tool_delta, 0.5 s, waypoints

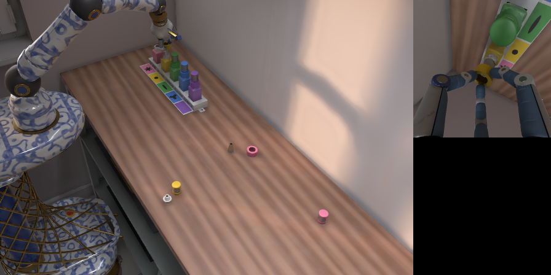R -169 944 1585, 5 90 42, -93 19 -31, 25, tips 0 -18 145, 21 11 146, -18 7 145. Base. Camera 1110, 0 69 73, 100 -1 0

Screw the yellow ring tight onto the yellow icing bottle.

R514507532495497488485t500519490i472485483m526489484
